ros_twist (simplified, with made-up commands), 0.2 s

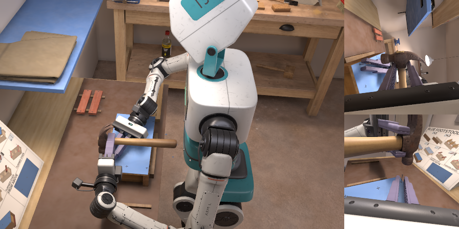R 406 110 947, 48 81 -35, 86 -51 0, 14. L 388 115 1053, 5 -100 -1, 0 -1 100, 31. Base. Camera 216 1003 1974, -2 -75 -66, -100 -3 6

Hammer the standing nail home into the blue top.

right_twist: {linear: {x: -0.035, y: -0.057, z: 0.020}, angular: {x: 0.00, y: 0.00, z: 0.00}}
right_gripper: {position: 0.014}
left_twist: {linear: {x: 0.000, y: 0.000, z: 0.000}, angular: {x: 0.00, y: 0.00, z: 0.00}}
left_gripper: {position: 0.000}
cmd_vel: {linear: {x: 0.000, y: 0.000}, angular: {z: 0.00}}
